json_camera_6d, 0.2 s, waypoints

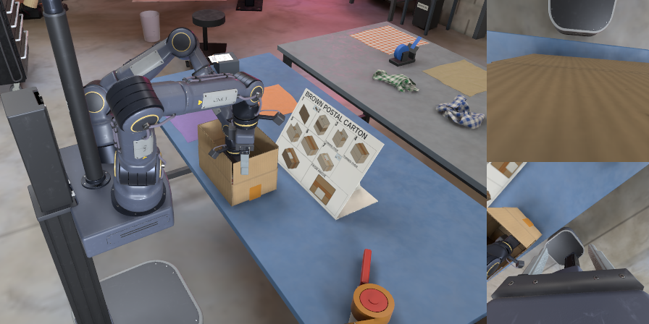R 5 -5 1243, 0 79 61, -4 61 -79, 80. L -29 58 1615, -1 79 61, -49 -54 69, 96. Base. Camera 1083, 1 -79 -61
{"right": {"position": [0.005, -0.005, 1.243], "rotation": [0.999, 0.030, -0.031, -0.043, 0.613, -0.789], "gripper": 0.080}, "left": {"position": [-0.029, 0.058, 1.615], "rotation": [-0.872, 0.292, -0.392, -0.489, -0.538, 0.687], "gripper": 0.096}, "base": [0.000, 0.000, 0.000]}

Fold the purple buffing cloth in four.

{"right": {"position": [0.006, -0.004, 1.243], "rotation": [0.999, 0.035, -0.023, -0.040, 0.612, -0.790], "gripper": 0.080}, "left": {"position": [-0.029, 0.031, 1.594], "rotation": [-0.872, 0.291, -0.393, -0.489, -0.538, 0.686], "gripper": 0.096}, "base": [0.000, 0.001, 0.000]}
